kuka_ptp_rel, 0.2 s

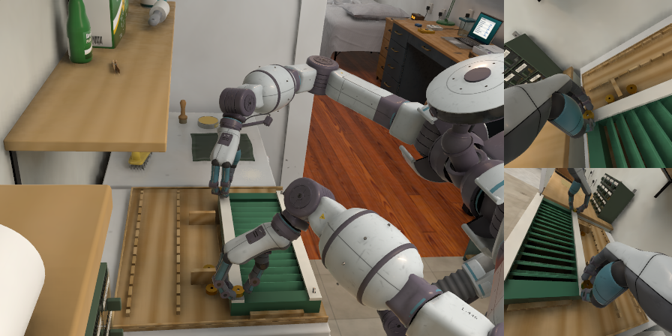R joints 139 57 -98 106 109 -53 -18, 744 -170 78, 2 4 -100, 46 89 4, 17, tips 20 38 153, 34 76 154, 9 76 153. L joints 125 60 -78 121 57 -86 69, 740 243 78, 3 2 -100, -99 -17 -4, 19, tips 22 -43 152, 33 -82 154, 9 -82 154. Torso joints 268. Base. Camera 873 1059 825, -14 -87 -48, -99 12 7

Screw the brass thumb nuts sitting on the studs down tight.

R: PTP_REL {A1 1.62, A2 0.59, A3 -2.43, A4 2.50, A5 -6.85, A6 2.34, A7 12.22}
R: GRIP(2.4)
L: PTP_REL {A1 -0.37, A2 1.55, A3 -0.18, A4 -0.60, A5 2.31, A6 5.64, A7 -8.29}
L: GRIP(3.2)
L: SET_thumb({thumb_x -0.1, thumb_y -3.0, thumb_z -2.3})
L: SET_index({index_x 0.0, index_y 1.1, index_z -0.3})
L: SET_middle({middle_x 0.8, middle_y 1.4, middle_z -1.3})
SET_torso({t1 3.5})
